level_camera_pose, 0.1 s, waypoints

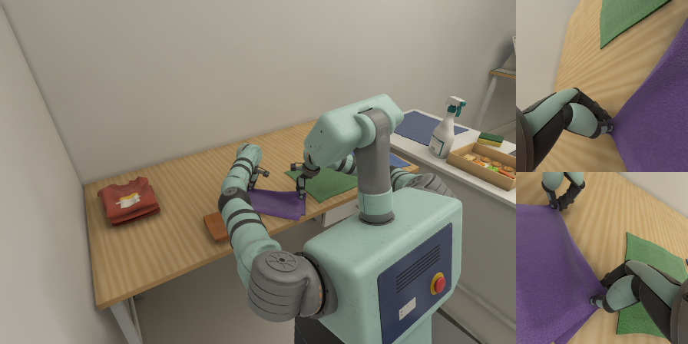R 133 716 916, -13 91 -39, -12 37 92, 2, tips 13 29 105, 19 43 105, 3 45 106. L -57 718 989, -25 96 -11, -27 -18 -95, 0, tips 13 -31 105, 18 -43 105, 4 -39 106. Base. Camera 1523, -2 55 84, 100 4 0
R533679479487591461488537592002t500500500i500500500m500500500 L486679497475596489473482405000t500500500i500500500m500500500 B500500500

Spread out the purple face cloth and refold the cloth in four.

R533678479487591461488537592048t499479499i499528499m501524498 Lt504465480i498523487m501512492
